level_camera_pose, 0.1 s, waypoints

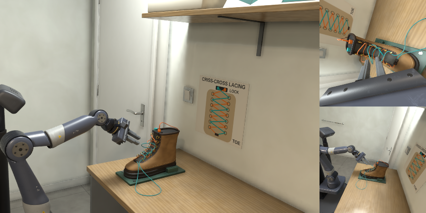R -79 461 1357, 75 54 39, -8 65 -76, 18. Base. Camera 642, 1 21 98, 100 -6 0
R480615589575554539492565424018 B500500500

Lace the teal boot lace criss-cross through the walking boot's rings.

R480615588570557542497562421018
